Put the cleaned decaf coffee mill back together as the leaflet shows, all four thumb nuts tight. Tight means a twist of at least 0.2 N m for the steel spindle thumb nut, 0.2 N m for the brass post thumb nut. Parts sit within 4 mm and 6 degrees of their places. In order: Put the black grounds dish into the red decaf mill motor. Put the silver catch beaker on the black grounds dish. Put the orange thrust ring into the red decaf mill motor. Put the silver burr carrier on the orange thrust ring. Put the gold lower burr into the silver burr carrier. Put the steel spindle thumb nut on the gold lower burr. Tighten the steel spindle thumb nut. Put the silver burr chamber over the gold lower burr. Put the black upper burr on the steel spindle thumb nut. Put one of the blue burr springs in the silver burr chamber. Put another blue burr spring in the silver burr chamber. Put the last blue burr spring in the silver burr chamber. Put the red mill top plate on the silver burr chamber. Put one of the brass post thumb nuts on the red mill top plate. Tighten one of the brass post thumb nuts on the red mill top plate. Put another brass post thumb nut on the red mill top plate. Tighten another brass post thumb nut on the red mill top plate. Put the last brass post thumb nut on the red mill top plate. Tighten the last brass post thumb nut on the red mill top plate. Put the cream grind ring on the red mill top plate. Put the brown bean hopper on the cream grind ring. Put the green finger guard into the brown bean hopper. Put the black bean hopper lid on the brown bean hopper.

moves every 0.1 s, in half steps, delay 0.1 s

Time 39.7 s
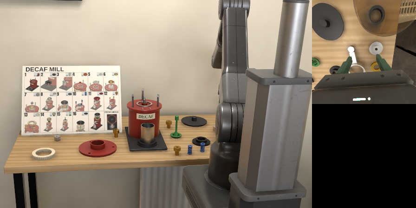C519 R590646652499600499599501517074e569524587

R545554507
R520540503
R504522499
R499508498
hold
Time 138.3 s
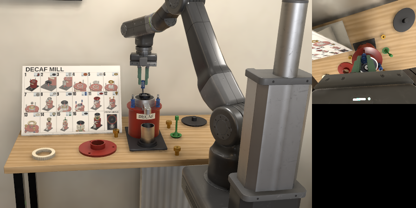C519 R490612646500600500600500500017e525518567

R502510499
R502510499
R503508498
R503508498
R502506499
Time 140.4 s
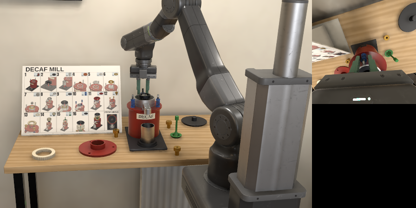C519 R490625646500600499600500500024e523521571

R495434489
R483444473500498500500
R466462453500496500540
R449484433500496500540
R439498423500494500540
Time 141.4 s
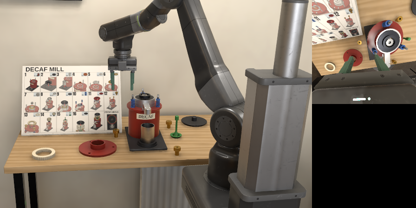C519 R469613619501600500600499507064e519513552

R455570441498496501500
R461580446
R463582448500496503500
R463580448501496502500
R464582450500496500500
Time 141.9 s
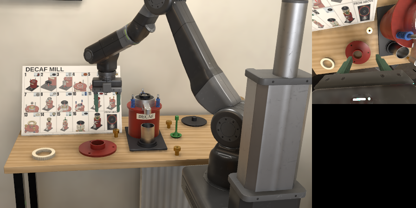C519 R456632603500600500599500510072e508518549

R470584458
R479580471501498502500
R491558484
R498534494
R502514499
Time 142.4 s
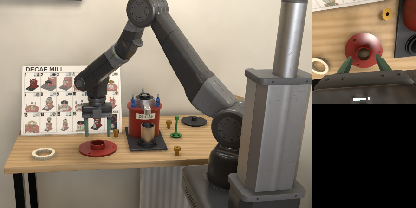C519 R449652594501600500599499512072e496527549

hold
hold
hold
R502510499
R502524499
R502530499
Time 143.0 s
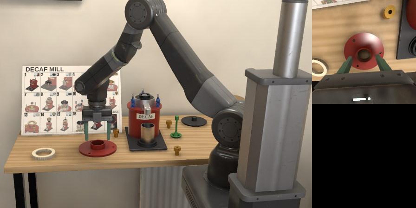C519 R449656593500600501599500512072e494528550

R502528499500500500479
R503520498
R502510499
hold
R502500499
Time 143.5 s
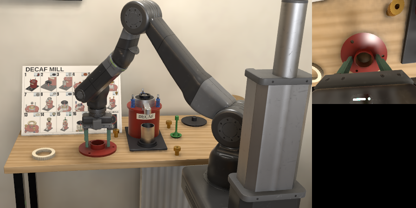C519 R449662593500600500599500512072e491532551

hold
hold
hold
R503498498500500500490
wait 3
R504476502
R508448504
R515420511500504500500
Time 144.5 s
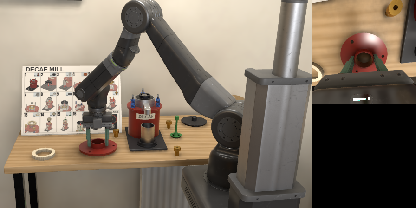C519 R449660594500600500599500513058e492531551

R524402517500508500500
R532396524500510500500
R535398529500510500500
R535400529500510500500
R535398529500512500500
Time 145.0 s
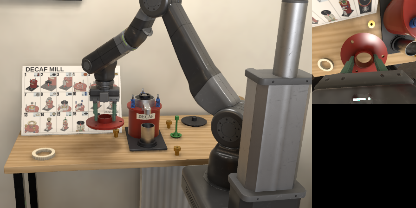C519 R457634600500600500600500505058e506519548

R537400528500512500500
R539404531500512500500
R551418540500514500500
R563436550500518500500
R573458561500522500500
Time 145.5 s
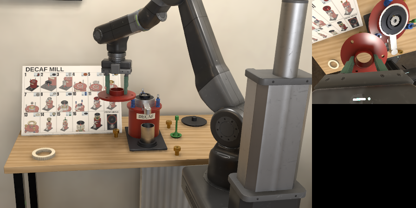C519 R468610610500600500600500492058e520510546

R578476564500524500500
R581484565500526500500
R580488563503524500500
R566504551502520499500
R546522533500514500500
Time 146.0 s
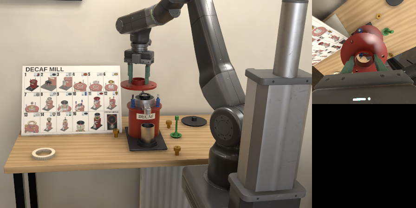C519 R488606627500600500596500471058e529508552

R523530518
R511526505502502499500
R503512498
hold
hold
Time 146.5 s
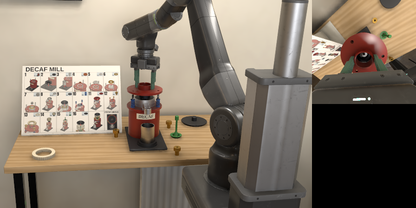C519 R493612631500600500594500466058e529510557

hold
R502500499
R502504499
R502506499
R503506498
R503508498
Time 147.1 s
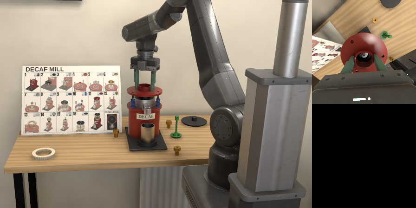C519 R493614631500600500594500466058e528511557

R502508499
R502504499
hold
hold
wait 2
R502500499
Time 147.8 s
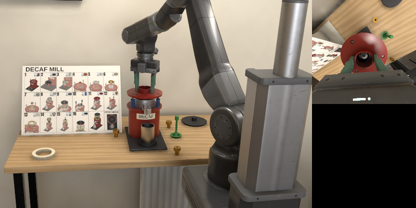C519 R493616631500600500594500466058e528511558

R500502497
R502504496500502500500
R503504498
R502506499
R502506499
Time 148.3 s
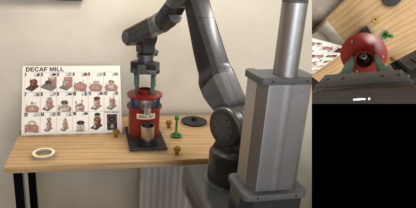C519 R493617631501600500594499465058e528512558

R502506499
R502504499
hold
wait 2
R503500498500500500510
R503500498500500500508
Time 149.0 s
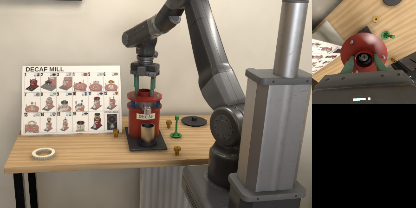C519 R492619631500600500594500465058e527512559

hold
hold
R502488499
R502468499
R496452498501506502500
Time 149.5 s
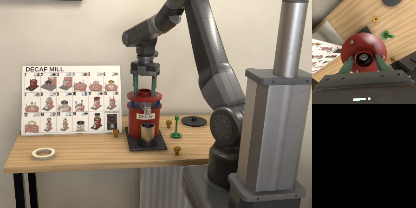C519 R493618631500600500594500465066e527512559

R486446495503516500500
R470458492505532496500
R450482489508552494500
R439504487511566492475
R435512485512570489500
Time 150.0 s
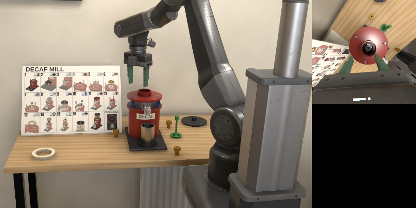C519 R484609629504600504579500439066e526510555

R437522484510570490500
R439536484507568490500
R451560486506558491500
R463586490504542492500
R476602490502528496500
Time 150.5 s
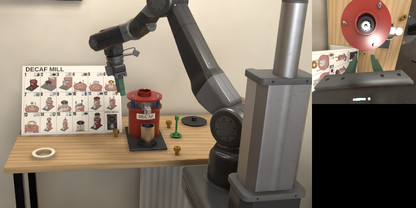C519 R468620626518598506531500405041e511519557

R483606493502520499500
R491606494502514499500
R498602497
R502584499500502500500
R502554499
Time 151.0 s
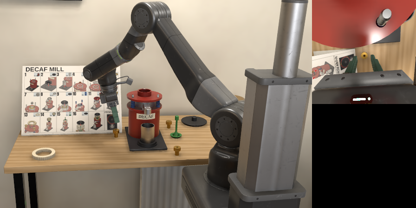C519 R464649624521598504517500402041e499534564

R502526499
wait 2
R502498499
hold
R502504499
R502514499
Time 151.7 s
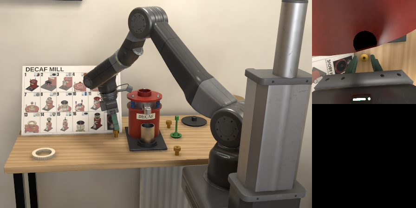C519 R464654624521598504517500401041e496538566

R502522499
R502526499
R502520499500500500479
R503512498
hold
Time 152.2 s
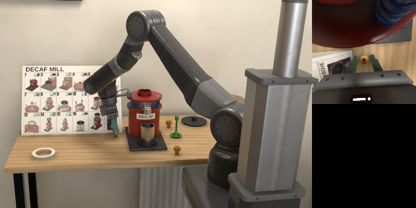C519 R464660625521598503517500401041e494541568

R502500499
hold
hold
hold
R502498499501500502492
hold
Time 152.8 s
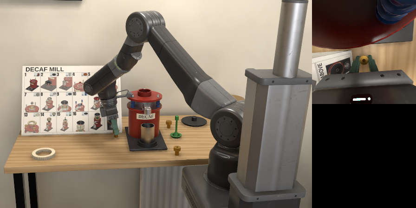C519 R464661625521598504517500401025e494541568

hold
R502478499
R502452499
R503424498
R503406498
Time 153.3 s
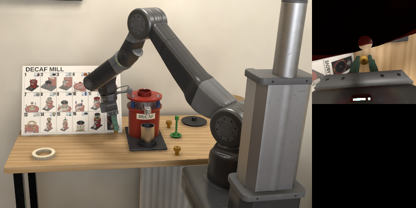C519 R464654625520598504517500401024e496538567

R503396498
R508396497
R513398498
R519398496
R525400494
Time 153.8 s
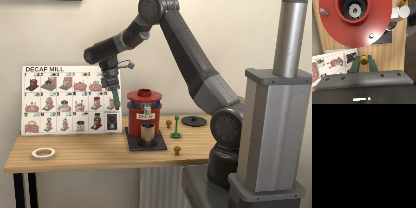C519 R466630624520598504517501401024e504526560

R531404492
R547418491
R561438488
R556472489
R543504491
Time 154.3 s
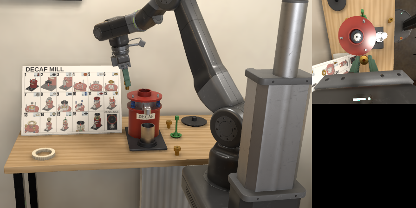C519 R476607622520598504517501401024e517514553

R523522494
R509522496
R503512498
hold
hold
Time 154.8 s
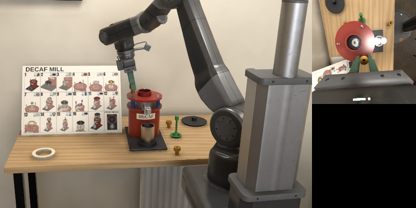C519 R481610621520598504517500401024e519512552

hold
R502502499
R502506499
R503508498
R503506498
R503506498
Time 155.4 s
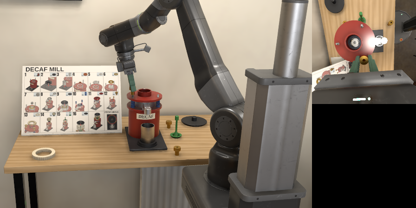C519 R481612621520598504517500401024e519513553

R502506499
R502508499
R502508499
R503508498
R502508499
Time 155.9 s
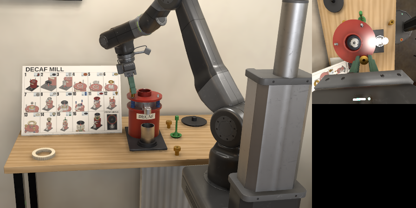C519 R482614622520598504517500401025e518514553

R502498499
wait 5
R502498499500500500510
R500498497
hold
hold
hold
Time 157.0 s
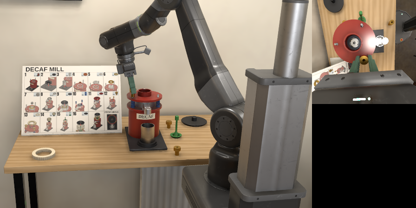C519 R482614622521598504517500401024e518514553

hold
hold
R503498498499500508500
R502496499497500520500
R502494499496500525500
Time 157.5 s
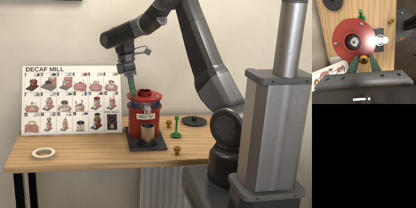C519 R481614621516599503517500401034e519513553

R500494497495500528500
R500494497495474521500
R502496499497432510500
R502498499500404503500
R502498499500396500500
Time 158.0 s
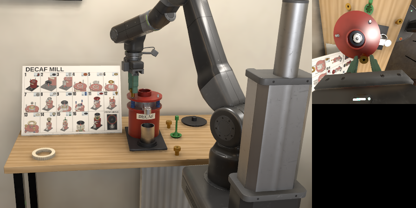C519 R481613621500600500548500412034e524510553

R502498499500396500500
R502498499500396500500
R503498498500396500500
R503498498500396500500
R503498498500398500500
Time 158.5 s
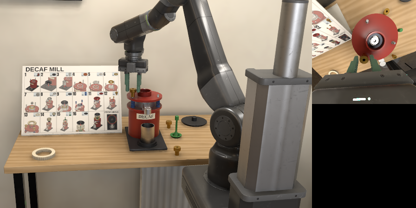C519 R481613622500600500598500481034e524510553

R502498499500398500500
R502498499500396500500
R503500498500396500500
R503500498500396500500
R503498498500396500500
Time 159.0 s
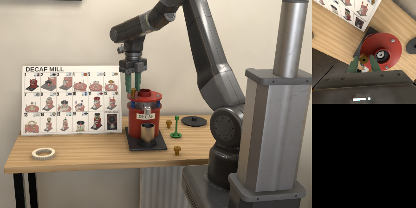C519 R481614621500600499564500577034e524510553

R500498497501396502500
R500498497501396502500
R503498498500396500500
R503498498500396500500
R502498499500398500500
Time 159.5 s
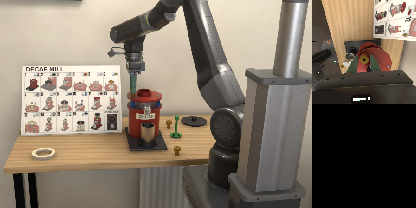C519 R481614621500600500472500596034e524510553

R502498499500398500500
R502498499500396500500
R503498498501396502500
R503498498501396502500
R503498498500396500485
